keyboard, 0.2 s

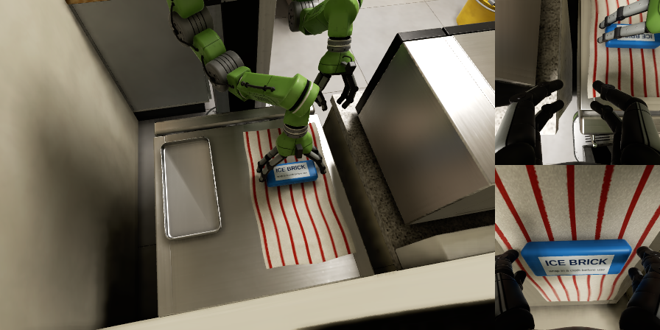R 131 720 334, 5 95 -32, 99 0 15, 126, tips 18 -91 135, 18 91 135, -18 88 138, -18 -90 136. L 256 644 525, 7 87 -49, -99 0 -15, 44, tips 18 30 146, 18 -30 147, -18 -30 147, -18 30 147. Base. Camera 743, 0 90 44, 100 0 0

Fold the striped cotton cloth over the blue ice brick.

R> r5 w1 thumb 0 1 1 index 0 -3 3 L> x1
